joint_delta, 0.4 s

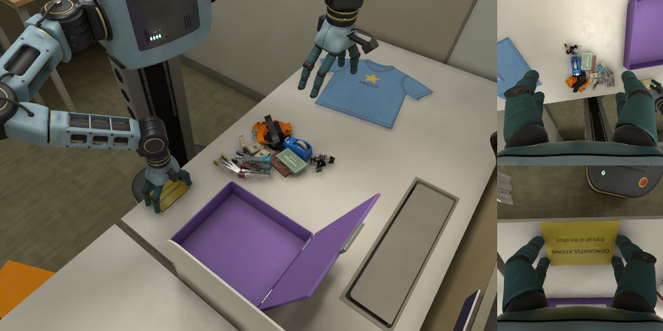R joints 85 60 -115 123 -110 67 147, 360 -214 764, 0 0 -100, -18 98 0, 101, tips 18 -59 132, 19 58 132, -19 59 133, -19 -58 132. L joints 128 22 -124 69 -51 89 -54, 548 154 1080, 0 0 -100, 0 -100 0, 112, tips 19 66 131, 19 -66 131, -19 -66 131, -19 66 131. Torso joints 651. Base. Camera 944 -410 1563, -49 41 -77, 64 77 0

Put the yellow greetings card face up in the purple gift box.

R495525492538476505516485t500503501i500495501m500495501r500505501
